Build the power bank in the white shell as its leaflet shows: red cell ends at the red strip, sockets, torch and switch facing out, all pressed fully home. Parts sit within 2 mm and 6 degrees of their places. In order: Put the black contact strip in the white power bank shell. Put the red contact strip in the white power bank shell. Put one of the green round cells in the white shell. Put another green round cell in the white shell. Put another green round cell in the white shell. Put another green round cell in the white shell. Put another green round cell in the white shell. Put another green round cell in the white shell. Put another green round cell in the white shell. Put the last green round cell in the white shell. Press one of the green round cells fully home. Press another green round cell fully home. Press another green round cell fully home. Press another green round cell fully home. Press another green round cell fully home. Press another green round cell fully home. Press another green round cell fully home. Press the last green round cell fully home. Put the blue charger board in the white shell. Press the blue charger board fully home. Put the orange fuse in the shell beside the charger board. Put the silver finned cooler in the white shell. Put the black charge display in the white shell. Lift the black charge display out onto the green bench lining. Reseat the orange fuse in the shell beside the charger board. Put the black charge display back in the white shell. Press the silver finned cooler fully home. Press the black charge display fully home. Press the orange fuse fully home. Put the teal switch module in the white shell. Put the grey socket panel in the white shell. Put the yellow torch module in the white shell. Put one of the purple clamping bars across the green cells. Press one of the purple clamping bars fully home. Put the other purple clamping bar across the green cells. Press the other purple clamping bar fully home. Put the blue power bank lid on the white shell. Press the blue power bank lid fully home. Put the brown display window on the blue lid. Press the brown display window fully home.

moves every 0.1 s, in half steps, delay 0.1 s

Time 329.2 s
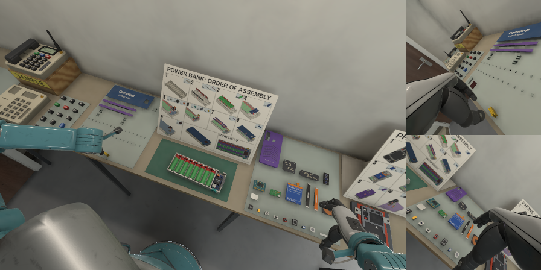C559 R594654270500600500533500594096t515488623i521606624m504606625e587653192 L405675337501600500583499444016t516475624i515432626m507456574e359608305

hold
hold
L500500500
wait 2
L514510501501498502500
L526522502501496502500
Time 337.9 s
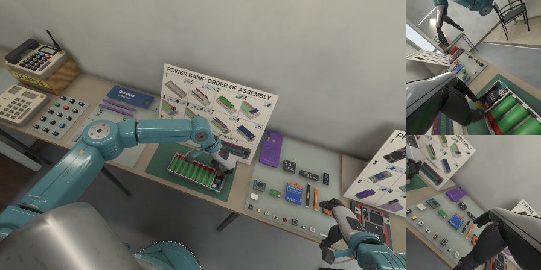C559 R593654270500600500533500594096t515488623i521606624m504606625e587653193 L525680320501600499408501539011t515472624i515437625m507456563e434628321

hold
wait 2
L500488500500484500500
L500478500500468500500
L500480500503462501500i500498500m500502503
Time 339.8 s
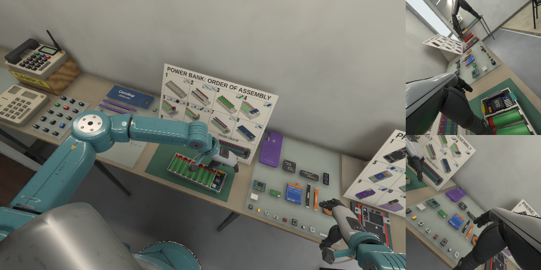C559 R593654270500600500533500594096t515488623i521606624m504606625e587653193 L525677320500600500400500510068t515509624i515395624m506456574e430620322

hold
L474494512500494500500t500498501i500504501
L447490524499486498500t500492501i500509501
L420486537497480499500t500489501i500512500
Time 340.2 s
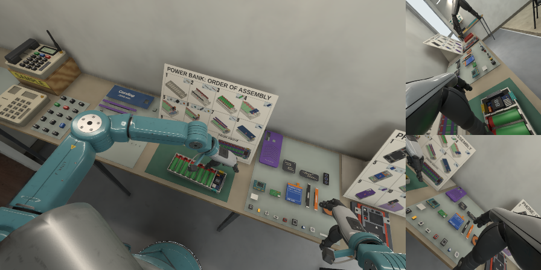C559 R594654269500600500533500594096t515488623i521606624m504606625e587653193 L520676322500600500400501505065t515510624i515403626m506456574e424619324

L405484543497476499500t500487501i500507499
L400482546496474497500e394480506
L398484547496474497500i500505490e396482498
L396486548497474499500t500499497i500511482e401488490
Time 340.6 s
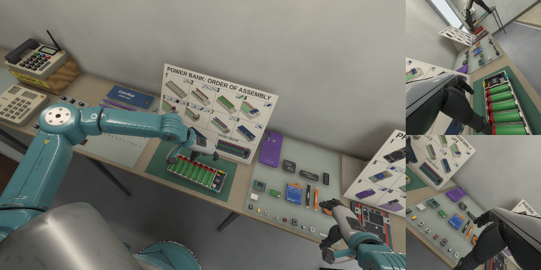C559 R593654270500600500533500594096t515488623i521606624m504606625e587653193 L502673331502600498401502489048t515496626i515411625m506456574e402615325

L396488548497474499500t500496493i500510483e402492483
L398488547496474497500t500491486i501509490e405496477
L399490549496474497500t501489484i502510498e408498470
L398492551497472499500t501489487i502512500e413500466
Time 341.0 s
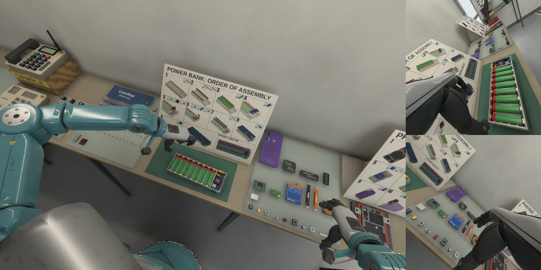C559 R593654270500600500533500594096t515488623i521606624m504606625e587653192 L480670341505600497405504469034t516489616i516425607m506456574e381614320

L398496551497472499500t501489494i501510501e423502464
L400498555497472499500t501490498i500505500e432504464
L402500558498472496500t501490500i500503500e441506464
L403504560498472496500t501492500e446508464
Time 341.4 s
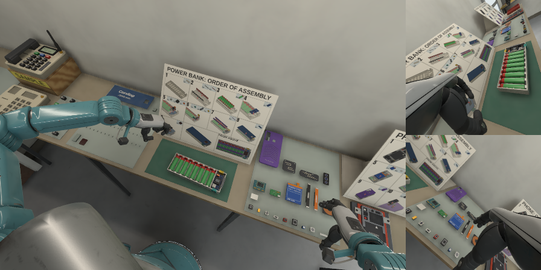C559 R593654270500600500533500594096t515488623i521606624m504606625e587653193 L458669352508600496413505450015t517476607i518435608m506456574e366615312

L405506564499472498500t500498500e458506469
L409510566499472498500t499503499i500503499m500500499e468506474
L412512569500472496500t500502500i500501500m500501500
L414516572500470496500m500500501
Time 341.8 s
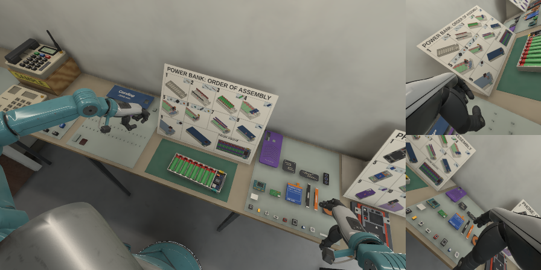C559 R593654270500600500533500594096t515488623i521606624m504606625e587654193 L438670366511599497426506433011t517473606i518437608m506456574e358617306

L416518576501470497500t500497499i500502499m500500499
L420520578501470497500t500498500i500499500m500499500
L422522579501470497500t500499499i500501499
L425524580501470497500t500498500i500499500m500500501
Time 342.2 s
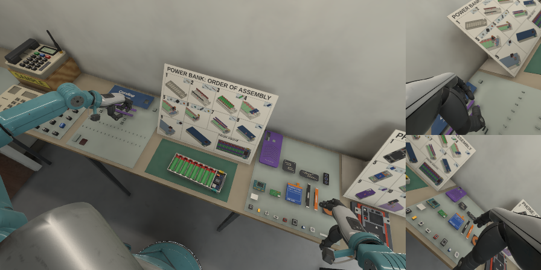C559 R593654269500600500533500594096t515488623i521606624m504606625e587654193 L420674382515599499443508419009t517471606i518438607m506456574e358620305

L430522577501472497500e521506518
L443518563501478497500
L460514547502484499500
L479508525502490499500
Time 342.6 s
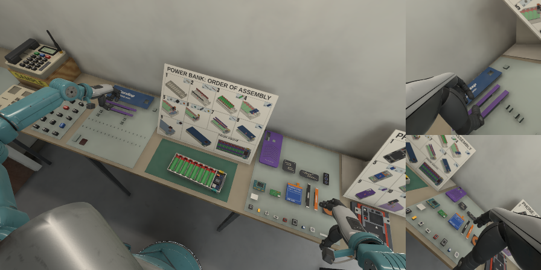C559 R593654270500600500533500594096t515488623i521606624m504606625e587653193 L406679398517599502460509409008t517469606i518437607m506457574e362622309

L494502510
hold
hold
hold
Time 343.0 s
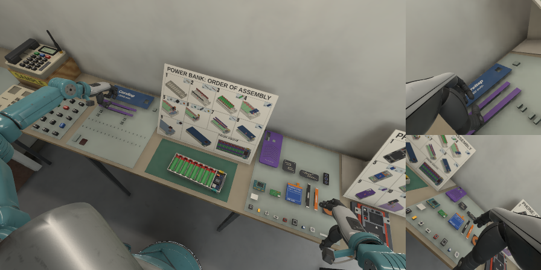C559 R593654270500600500533500594096t515488623i521606624m504606625e587653193 L405679399517598503461510408008t517469606i518437607m506457574e363622309

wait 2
L504512486
L506526474501500502500
L505536477
L504538486
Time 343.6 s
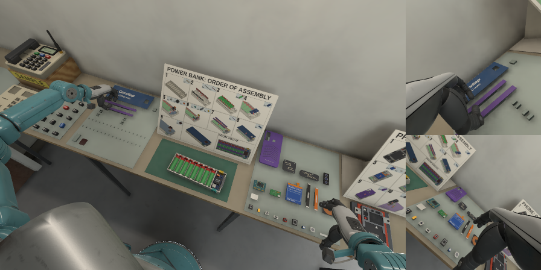C559 R593654269500600500533500594096t515488623i521606624m504606625e587653193 L406684395516599504461510408008t517469606i518437607m506457574e360623307

L502534495
L501524497
L500512500
hold
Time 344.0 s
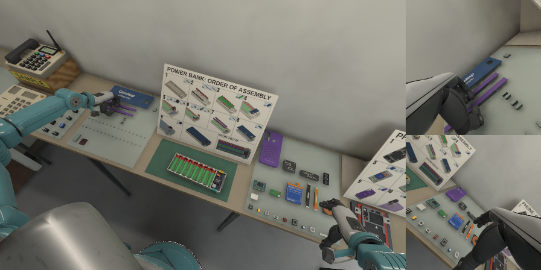C559 R593654270500600500533500594096t515488623i521606624m504606625e587653193 L406689394516599503461510408008t517469606i518437607m506457574e361625308

hold
Lt500498500i500502500
Lt500495500i500504500
Li500504500
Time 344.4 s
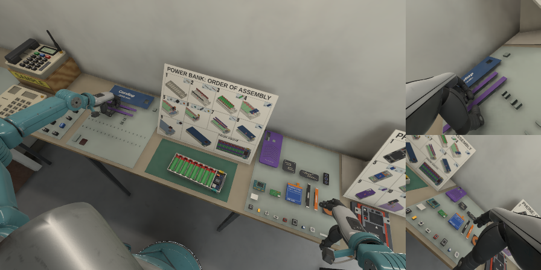C559 R593654270500600500533500594096t515488623i521606624m504606625e587653193 L406689395516599504461510408006t517468606i518438607m506457574e361625308

Li500505500
Lt500503500i500505500
Li500502500
Lt500500499i500501499m500500499
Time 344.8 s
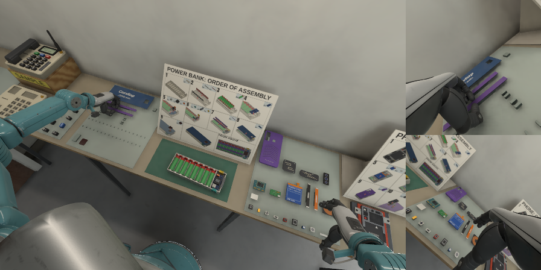C559 R593654269500600500533500594096t515488623i521606624m504606625e587653193 L406689395516599504461510408002t517467606i518443608m506457574e361625308

Lt501497498i501501498m500500497
Lt501496499i501502499
Lm500500497
Li500503499m500500497
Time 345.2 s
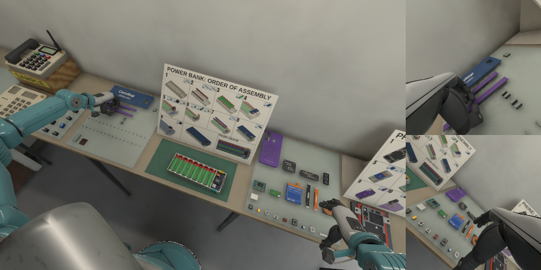C559 R593654269500600500533500594096t515488623i521606624m504606625e587653193 L406689395516599504461510408001t518466606i519443607m506456571e361625308

Lt500497499m500500497
Li500503499m500500497
L500498500m500500497
L502482499m500500497
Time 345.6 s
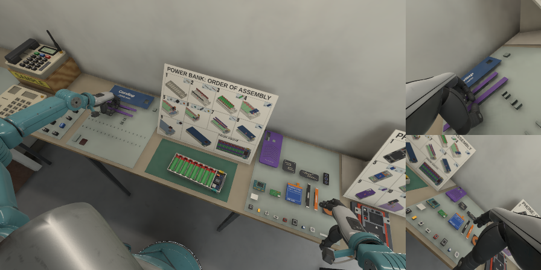C559 R593654269500600500533500594096t515488623i521606624m504606625e587653193 L406689395516599503461510408001t518466606i519443608m506456567e361625308

L506464494t500497499i501504498
L523462483m500499498
L543470470e492476493
L565476453
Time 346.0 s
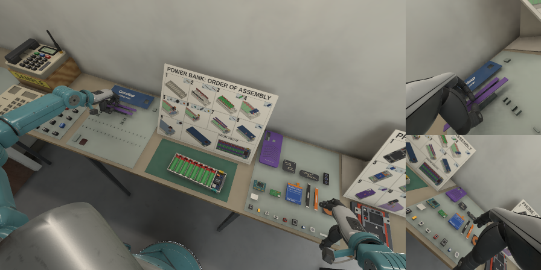C559 R593654270500600500533500594096t515488623i521606624m504606625e587653193 L411682391516599504461510408001t518466606i519443608m506456565e359621306

L583476439
L591480429
L594480430500502500500
L596482429
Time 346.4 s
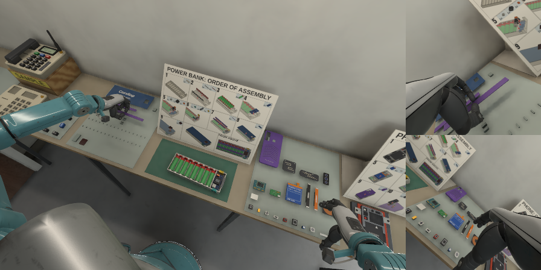C559 R594654270500600500533500594096t515488623i521606624m504606625e587653192 L427678379516599504461510408001t518466606i519443608m506455565e358619306

L596484429e522494520
L595490427e533494527
L598494428500502500500e543498533
L598498428e551506536
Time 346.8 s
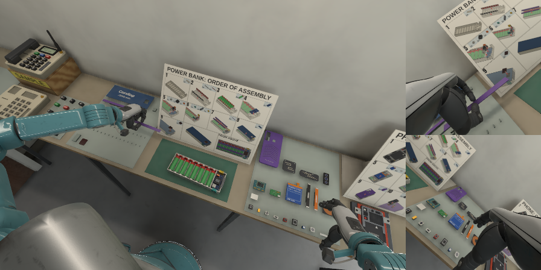C559 R593654270500600500533500594096t515488623i521606624m504606625e587653193 L447675364516599504460510409001t518466606i519443608m506455565e365618311

L595502427e560504538
L595506427
L596510429500502500500
L596514429
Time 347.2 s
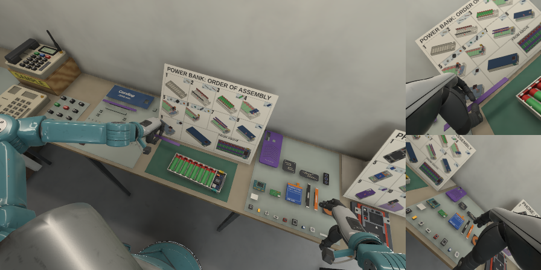C559 R593654270500600500533500594096t515488623i521606624m504606625e587653193 L468676348516599504460510409001t518466606i519443608m506455565e380620320

L595518427502502499500e600518529
L595520427e607516524
L590522432e606520515
L575518445e588522506
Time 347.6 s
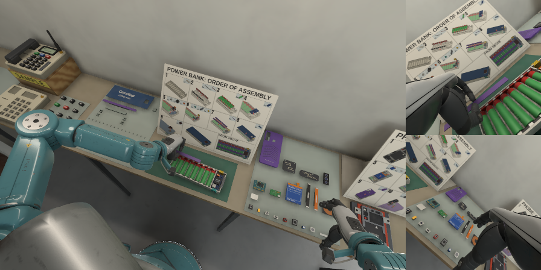C559 R593654269500600500533500594096t515488623i521606624m504606625e587653193 L488680333516599505459511410001t518466606i519443608m506455565e402624325

L553512459e564514501
L529508477
hold
hold
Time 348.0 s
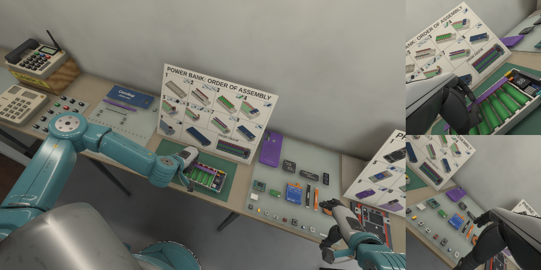C559 R594654269500600500533500594096t515488623i521606624m504606625e587653193 L498682326516599505459511410001t518466606i519443608m506455565e411626325

hold
hold
hold
hold
L500506500503500501500
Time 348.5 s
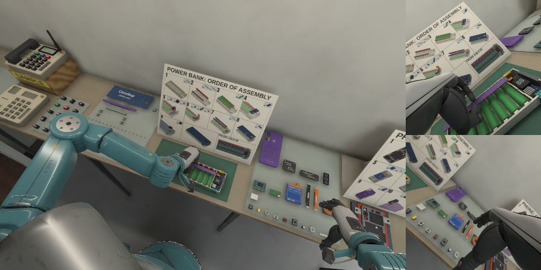C559 R593654270500600500533500594096t515488623i521606624m504606625e587653193 L498682326516599505459512410001t518466606i519443608m506455565e411626325

L500514500
L500516500502500499500
L498512501
L498506501
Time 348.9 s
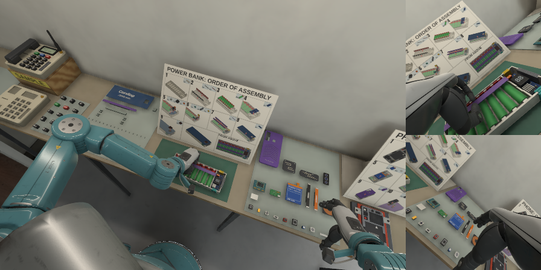C559 R593654270500600500533500594096t515488623i521606624m504606625e587653193 L498685326516598506459513410001t518466606i519443608m506455565e411628325

L500502500
hold
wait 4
Lt500498500i500502499
Lt500499500i500501500
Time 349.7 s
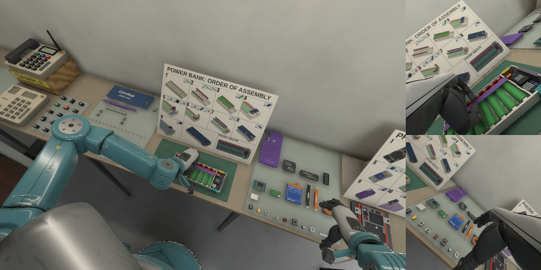C559 R593654270500600500533500594096t515488623i521606624m504606625e587653193 L498685326516598506459513410001t518466606i519443608m506455565e411629325

Lt500501500i500499500
Lt500502500i500498500
Lt500503500i500497500
Lt500503500i500495500m500500502
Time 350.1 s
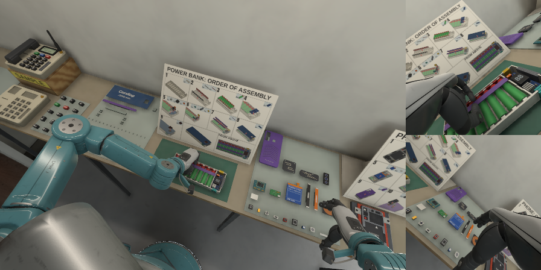C559 R593654270500600500533500594096t515488623i521606624m504606625e587653193 L498685326516598507459513410004t518467606i519442608m506455565e411629325

Lt500501500i499496500m500501505
Lm500501507
Lm500500506
Lm500500504
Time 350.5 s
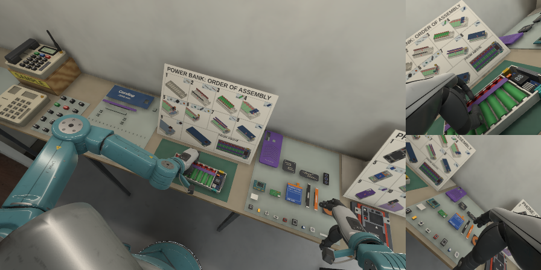C559 R593654270500600500533500594096t515488623i521606624m504606625e587653193 L498685326516598507459513410006t518468606i518438608m506456571e411629325

hold
Lm500500502
hold
L500496500501500502500
L502490499501498506500
L504488498500498512500
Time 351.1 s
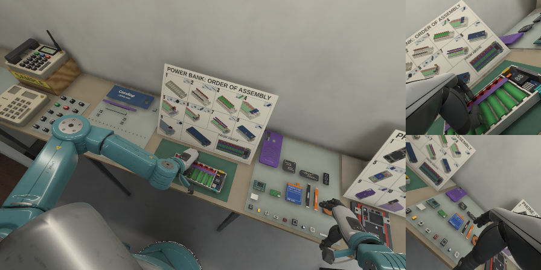C559 R593654270500600500533500594096t515488623i521606624m504606625e587653193 L498684326514599507459512410006t518468606i518437608m506456574e412628325

L505498497500498521500
L505504497500500521500
hold
L500500500499500503500
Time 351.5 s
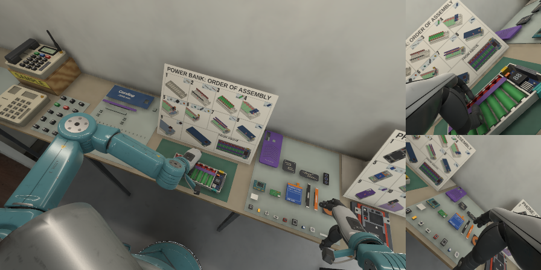C559 R594654269500600500533500594096t515488623i521606624m504606625e587653193 L499684326503600507458507410006t518468606i518437608m506456574e418626324

hold
Lt500495500i501506499
hold
hold
